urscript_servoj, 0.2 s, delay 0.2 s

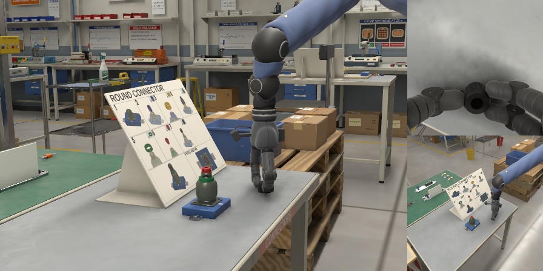R joints 117 33 -125 120 -63 11 -133, 652 -158 860, -1 0 -100, 58 -81 -1, 23, tips 0 -24 157, 15 22 160, -15 22 160. Torso joints 596. Camera 80 1022 1246, 53 -83 -19, -84 -54 -2
servoj([2.0479, 0.5828, -2.1780, 2.0966, -1.0960, 0.1927, -2.3283])
rq_move(216)
set_thumb([0.000, -0.024, 0.157])
set_index([0.015, 0.022, 0.160])
set_middle([-0.015, 0.022, 0.160])
set_torso([0.596])

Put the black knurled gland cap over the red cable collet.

servoj([2.0953, 0.5483, -2.1317, 2.0782, -1.1247, 0.2716, -2.3844])
rq_move(241)
set_thumb([0.000, -0.016, 0.155])
set_index([0.015, 0.014, 0.157])
set_middle([-0.015, 0.014, 0.157])
